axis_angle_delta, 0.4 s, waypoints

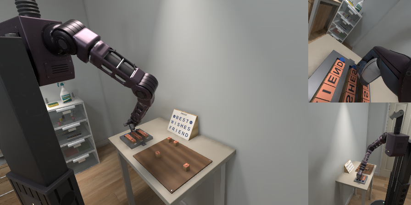R 377 -115 34, 13 17 -98, 60 77 22, 0, tips 18 37 68, 14 41 105, 5 36 63, -9 34 56, -19 32 50. Base. Camera -355 -658 491, 85 42 -30, 41 -91 -11

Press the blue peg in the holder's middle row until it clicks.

position: 1.5 -1.0 1.0; rotation: -0.86 0.50 -0.06 1.4; thumb: 0.1 0.0 0.1; index: 0.0 -0.2 -0.1; middle: 0.0 -0.1 0.0; ring: 0.0 -0.1 0.0; little: 0.0 0.0 0.0
base: 0.0 0.0 0.0
